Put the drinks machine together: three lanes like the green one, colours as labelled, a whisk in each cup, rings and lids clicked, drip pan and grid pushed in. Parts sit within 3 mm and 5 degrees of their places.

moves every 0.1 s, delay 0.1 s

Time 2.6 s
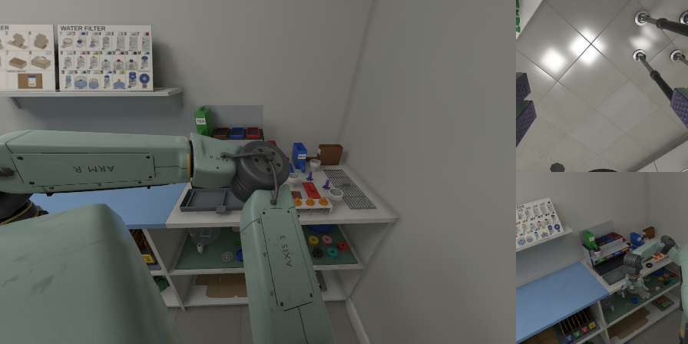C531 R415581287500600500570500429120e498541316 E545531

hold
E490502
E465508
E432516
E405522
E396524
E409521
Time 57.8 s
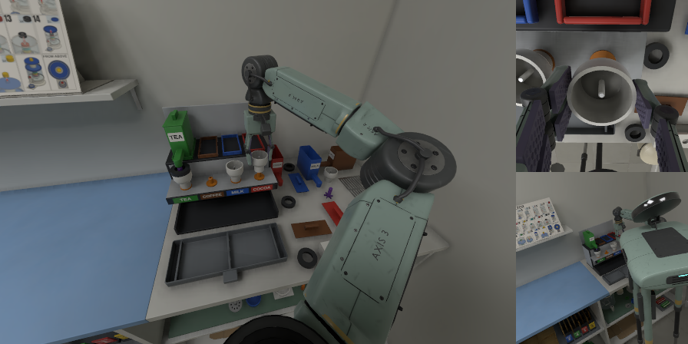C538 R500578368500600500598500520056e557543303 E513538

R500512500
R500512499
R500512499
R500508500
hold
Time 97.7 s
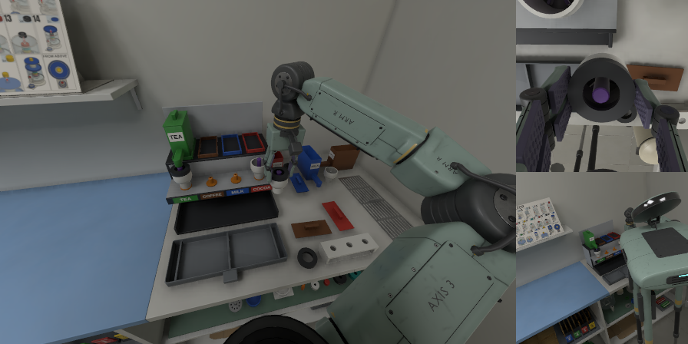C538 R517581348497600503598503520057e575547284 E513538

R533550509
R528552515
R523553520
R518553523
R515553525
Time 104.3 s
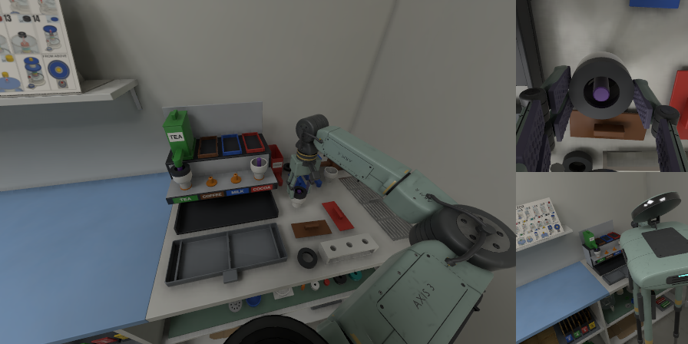C538 R535609361500600500598500520057e580563283 E513538

R473459467
R467457468
R461458472
R454459480
R449462489
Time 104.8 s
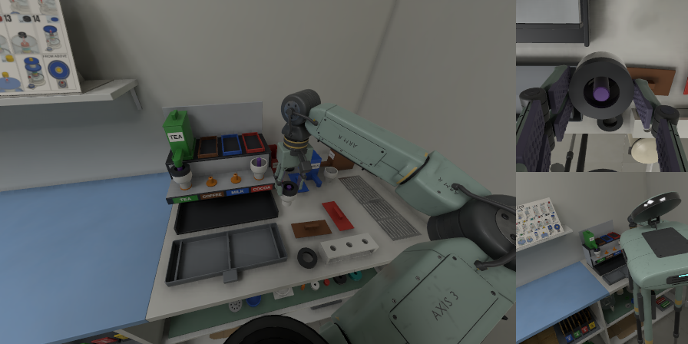C538 R518587345501600501598499520057e577550283 E513538

R447465501
R446467511
R448473524
R452479535e454481534
R458485539501501501500
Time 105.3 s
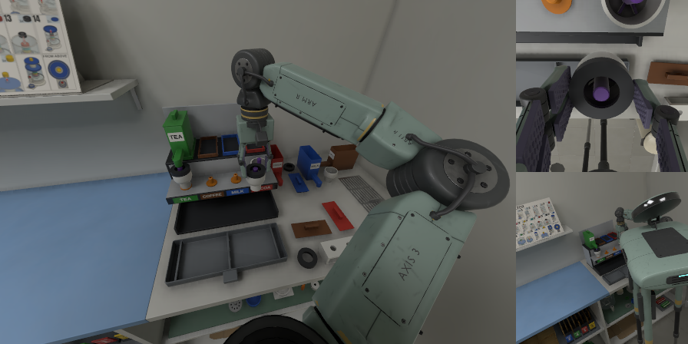C538 R491571351501600499598500520057e556537301 E513538

R467492536
R480503525
R490510514
R497509505
hold
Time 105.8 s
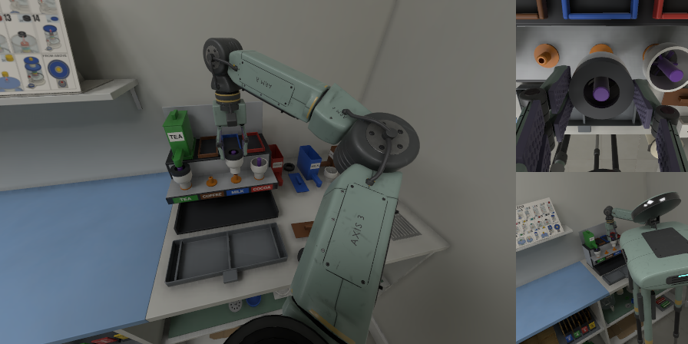C538 R479570364500600500598500519057e545537309 E513538

hold
hold
R501504500
R501507499
R501509499
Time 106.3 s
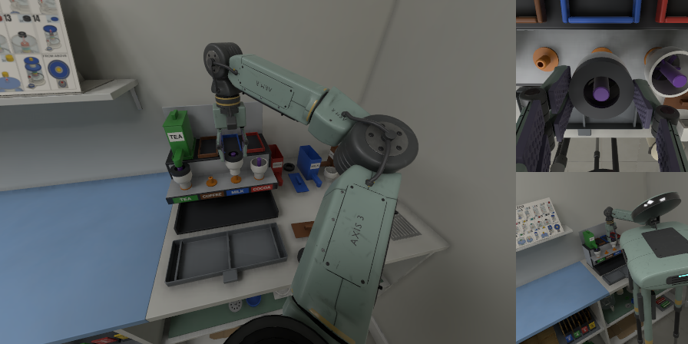C538 R479571364500600500598500519057e545537309 E513538

R500509500
R500510500
R500510500
R500510500
R500509500
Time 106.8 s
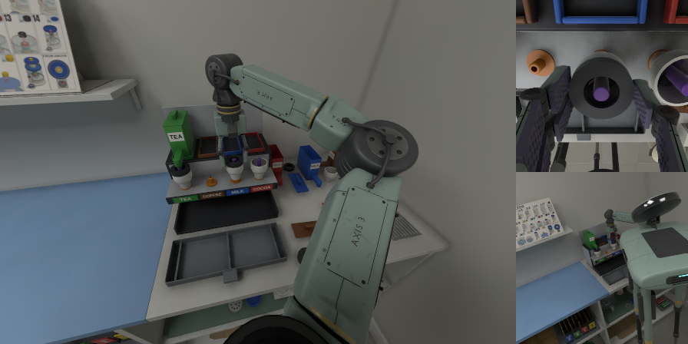C538 R479577364500600500598500519057e547540309 E513538

hold
R500501500
hold
hold
R500501500500500500514
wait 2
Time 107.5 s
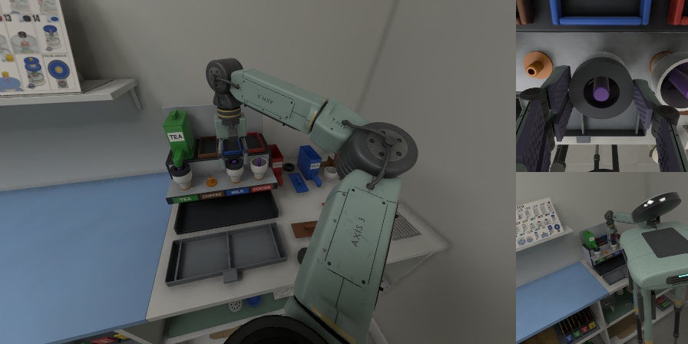C538 R479579364500600500598500519060e548541310 E513538

hold
hold
hold
R500493500
R501480500500501500500
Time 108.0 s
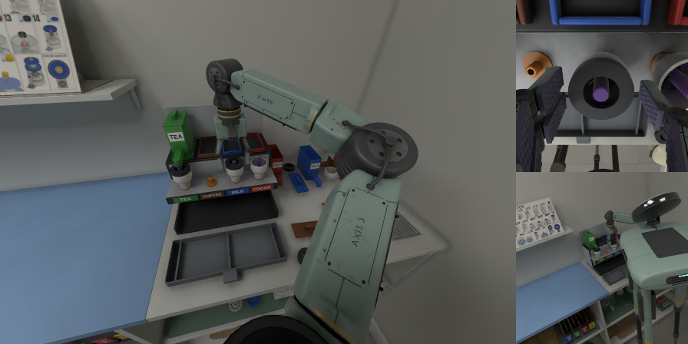C538 R479578364500600500598500519071e547540309 E513538

R506474493500504500508
R516478483500509500500
R529489472500516500500
R540500462500523500500e540491458
R544512457499529500500e546505458
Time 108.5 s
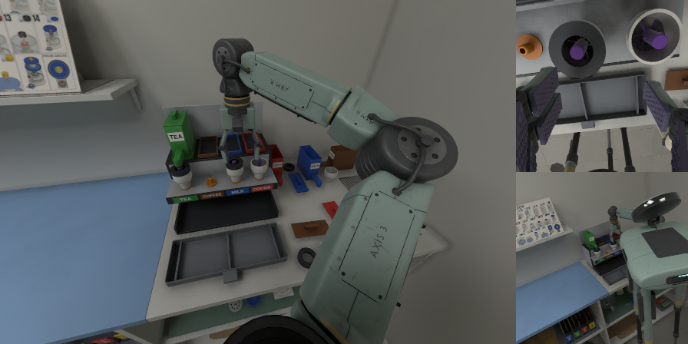C538 R487569355500600501600500502079e553536303 E513538

R546523456499533500500e547516457
R544532460499535500500
R542536463499536500500
R540539463499536500500
R539542464499536500500
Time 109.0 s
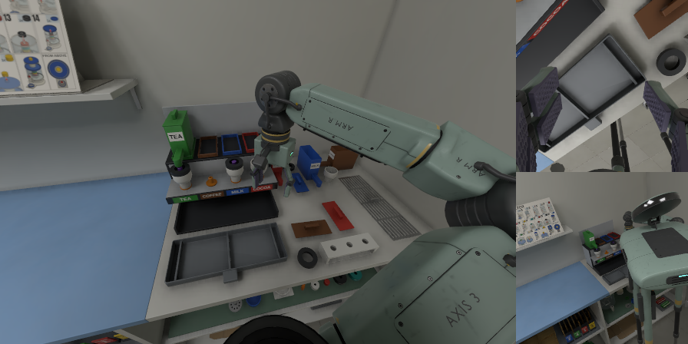C538 R512585332500600501579501439079e578542272 E513538

R538543466499535500500
R538543466499534500500
R537544467499531500500e514513443
R534544469500527500500e509514447
R526541476500521500500e506514459
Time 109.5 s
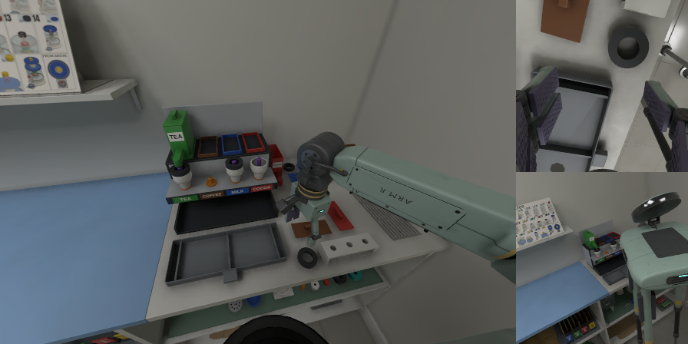C538 R530607316500600500536500407079e586548248 E513538

R516535485500514500500
R507523494499507500500
R503511498
hold
hold
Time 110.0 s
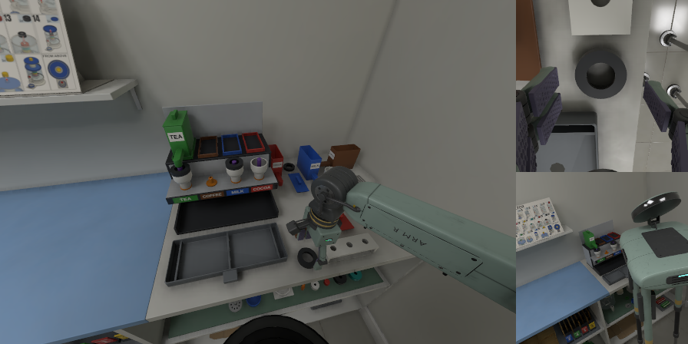C538 R536620310500600500518500402079e588553236 E513538

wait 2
R499511500
R498521500
R499525500
R500521500
R500513500
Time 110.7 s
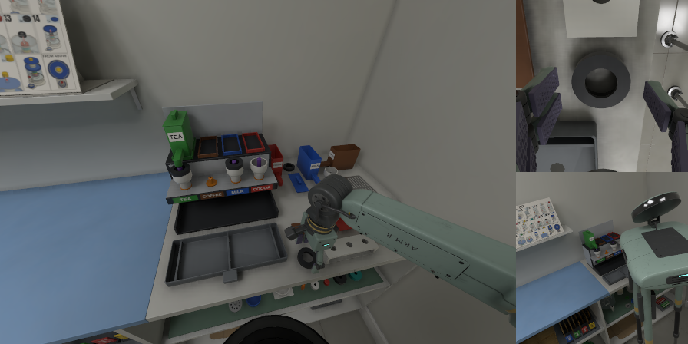C538 R536627310500600499518499402079e589556238 E513538

hold
hold
R500500500501500500460
R500500500500500500460
R500500500500500500460
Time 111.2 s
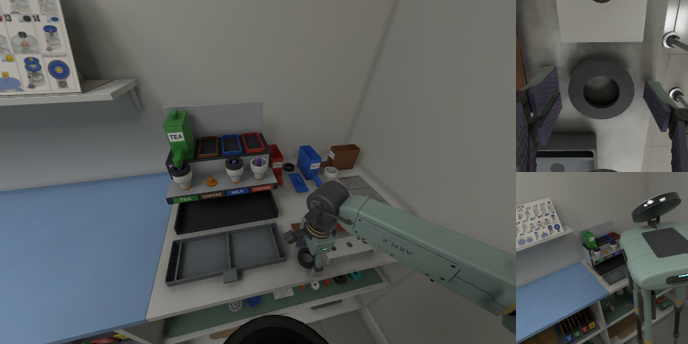C538 R536630310500600500518500402078e589557238 E513538

R500500500500500500460
R500500500500500500460
R500500500500500500460
R500500500500500500490
R500500500500500500490
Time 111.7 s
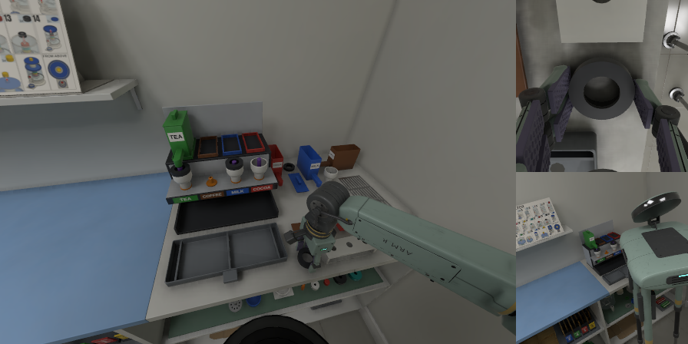C538 R536630310500600500518500402057e589557238 E513538

R500500500500500500490
hold
hold
hold
R498485502500497500500
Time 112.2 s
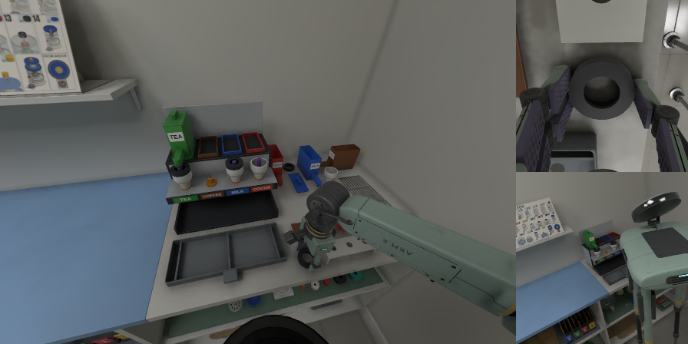C538 R536630310500600500518500402057e589557238 E513538

R495470506500493500500
R489458514500485500500
R484452523500478500500
R480450529500473500500
R478451532500469500500
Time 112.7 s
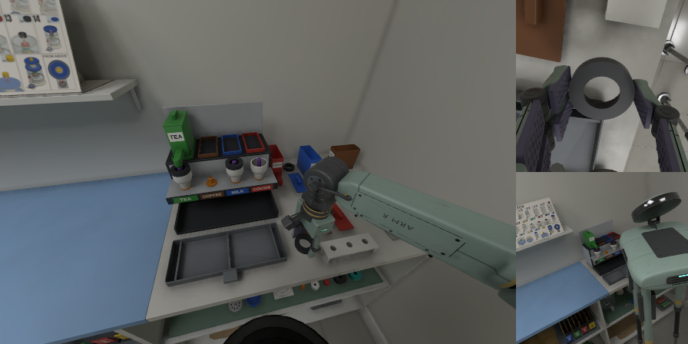C538 R531611317500600500542500409057e587550249 E513538

R477453534500467500500
R477455536500465500500
R477458538500465500500
R476460539500465500500
R476463540500466499500
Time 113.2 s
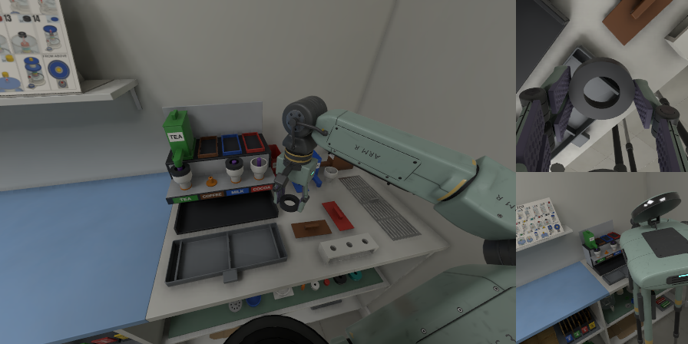C538 R519587336499600500587500450057e579546275 E513538

R474465542501467499500e470489547
R472468546501468500500e465490547
R471473548501470500500
R474482544501476500500
R477489538501481500500
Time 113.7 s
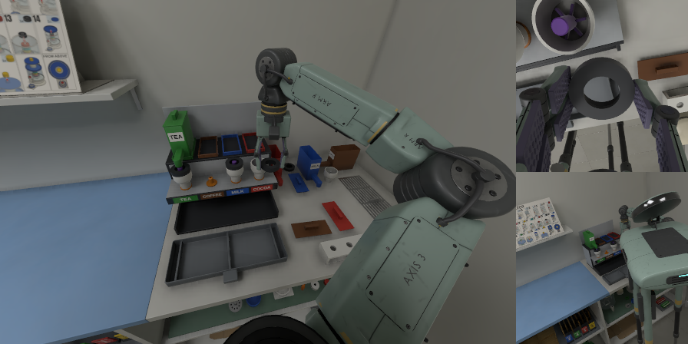C538 R505571359500600499600501505057e561542299 E513538

R485500525501488500500
R493509513501494499500
R499510505
R500504501501500500500
hold
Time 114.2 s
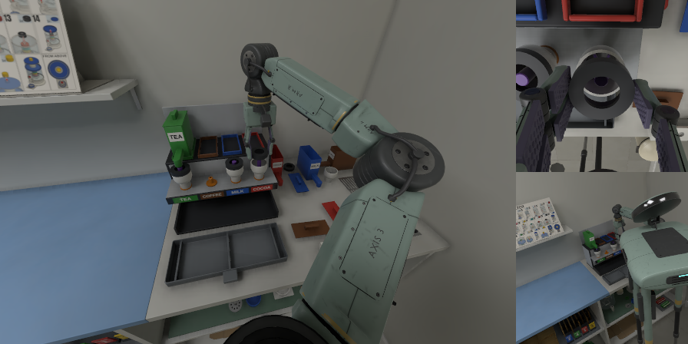C538 R500572368500600500598500520057e556543305 E513538

hold
R500504500
R500509500499500500500
R500511499
R499511499
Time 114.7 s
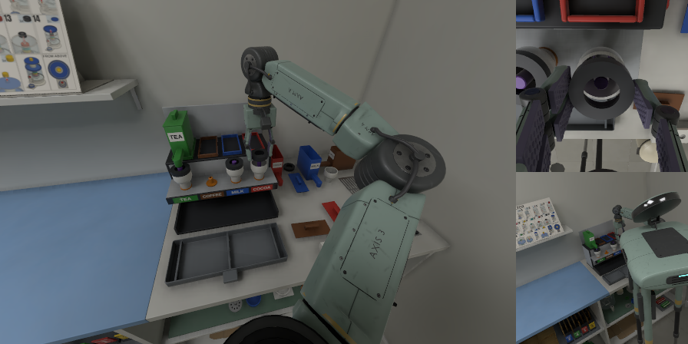C538 R500574368500600500598500520057e556545305 E513538

R500511500
R500511500
R500510500
R500509500
R500512501
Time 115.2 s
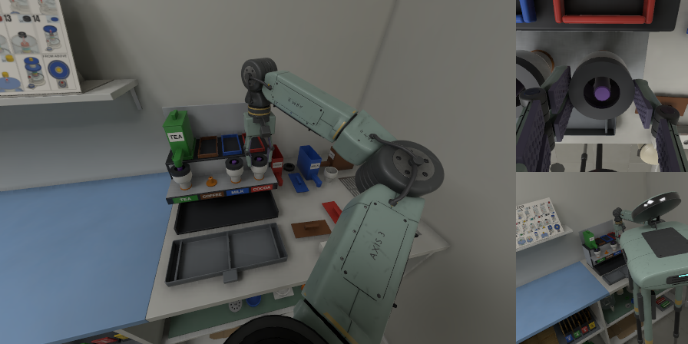C538 R499579368500600500598500520057e558547305 E513538

R501515501
hold
R501514501
R501508501
R501502501
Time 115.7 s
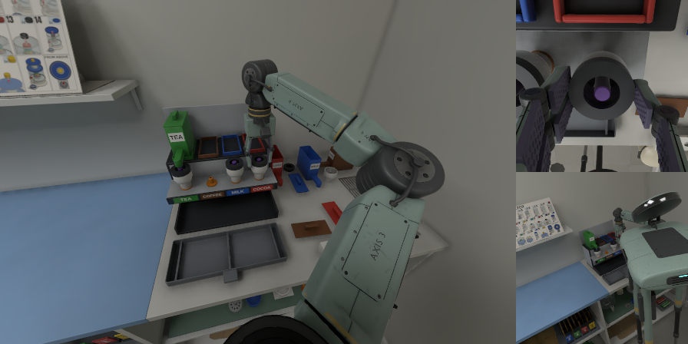C538 R499579368500600501598500520057e558547306 E513538

R501501501
hold
hold
R500506501
R500510500
R500514500
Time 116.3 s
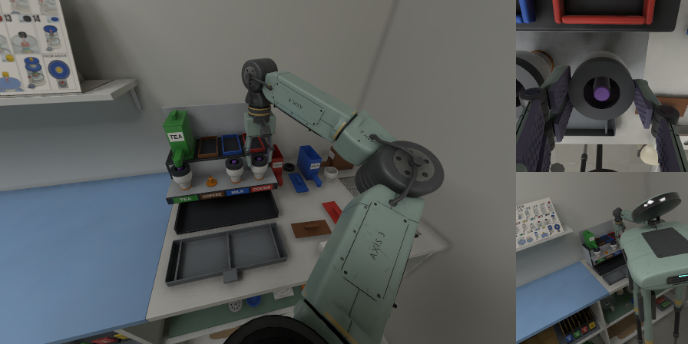C538 R499579368500600500598500520057e558547305 E513538

R500518501
R500519501
hold
hold
R500510502
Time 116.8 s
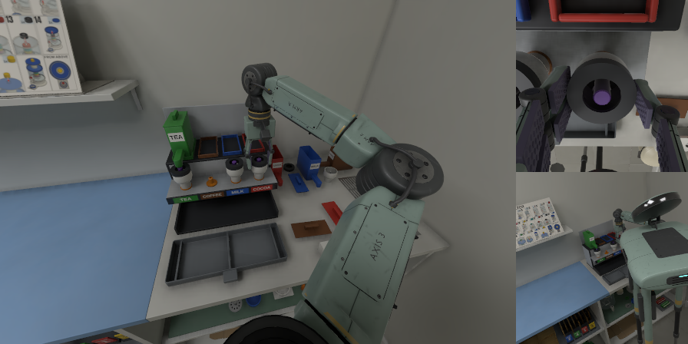C538 R499581368500600500598500520057e558548306 E513538

R500503502
R501495502
R500493502
hold
hold
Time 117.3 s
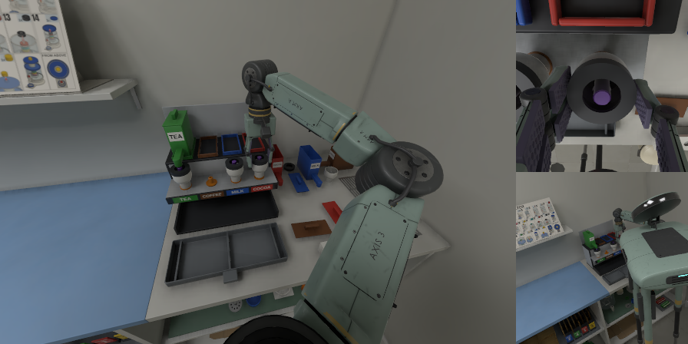C538 R499579368500600499598500520056e558547305 E513538

hold
hold
R501500500500500500515
hold
R500500500
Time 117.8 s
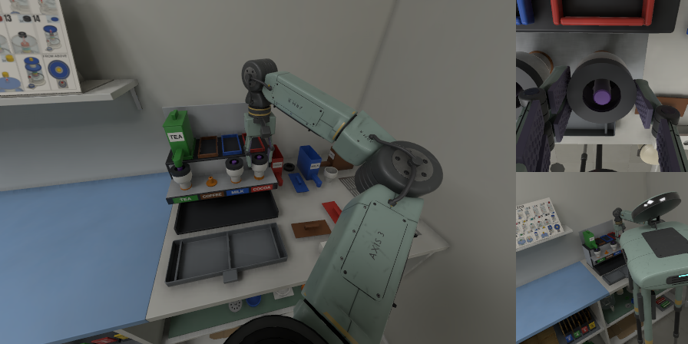C538 R500579368500600500598500520063e558547305 E513538

hold
hold
R500492500
R500480500500501500500
R496471502500507500500
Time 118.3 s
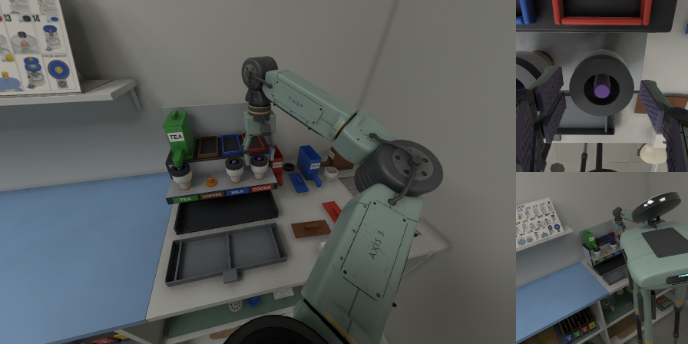C538 R500577368500600500598500520072e557547305 E513538

R489468505500515500500
R485472507500518500500
R484479509500516500500
R490489507500509500500
R496496504
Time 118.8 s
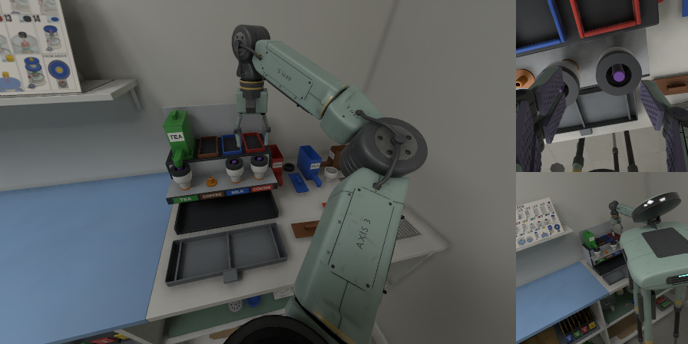C538 R493562371500600499600500495072e547537308 E513538

R499500501501501500500
hold
hold
hold
B503498496
B512492486
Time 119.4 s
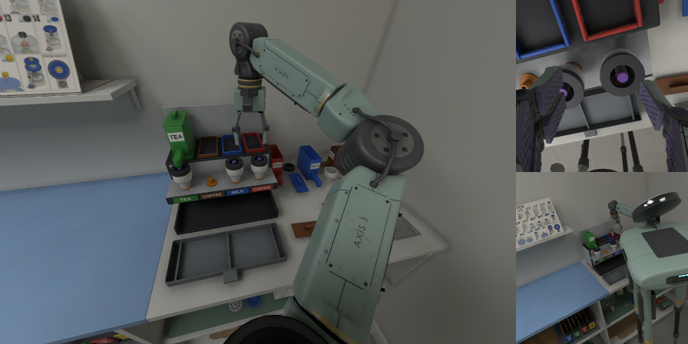C538 R493562372500600500600500494071e547537308 E513538

B524483472
B536475459
B544469449
B549465443
B550463440
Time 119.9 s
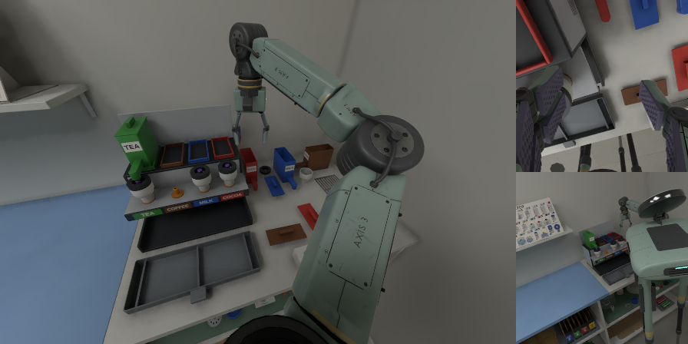C538 R493562372500600500600500494072e547537308 E513538

B548464442
B544468447
B536474457
B527481468
B515490482
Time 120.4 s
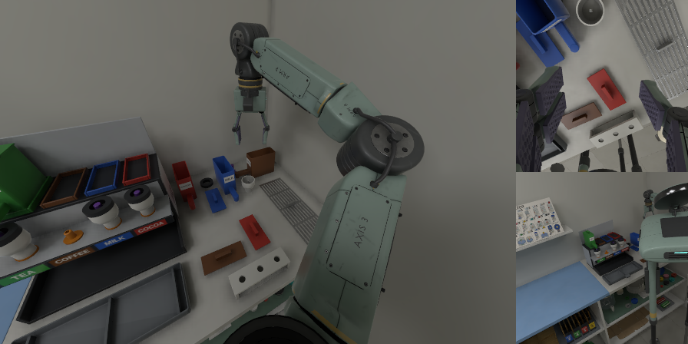C538 R493563372499600500600501494071e548537308 E513538

R499499499500500499500
R498499499
hold
hold
hold
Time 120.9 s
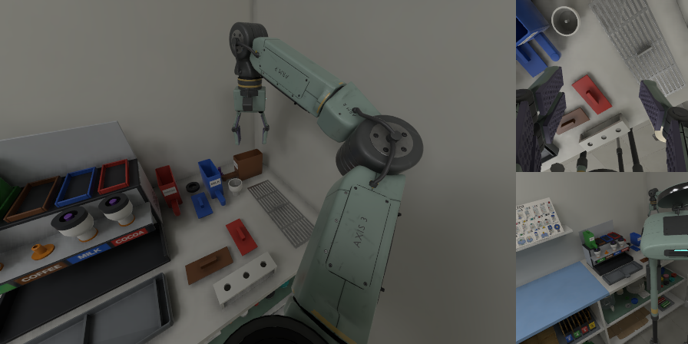C538 R493562372500600500600500494072e547537308 E513538

hold
hold
E508500
E530500
E561500
E588500
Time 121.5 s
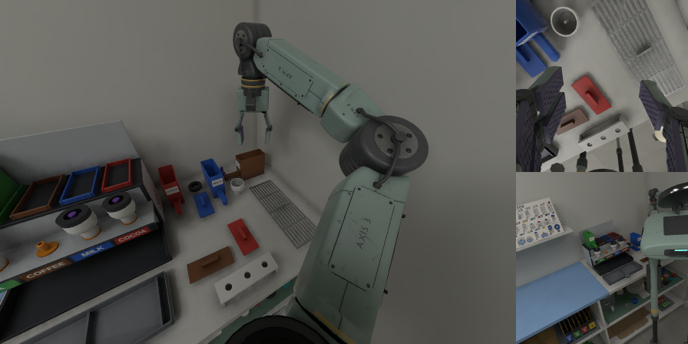C538 R498562372500600500600500491071e549537307 E515538

E598500
E585500
E555500
hold
hold
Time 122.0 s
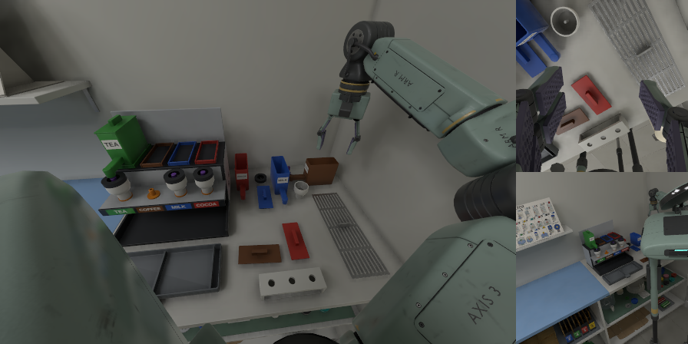C538 R559562358500600500587500450071e578537278 E540538

hold
hold
hold
hold
R496513506500505500507
R492528514500511500500
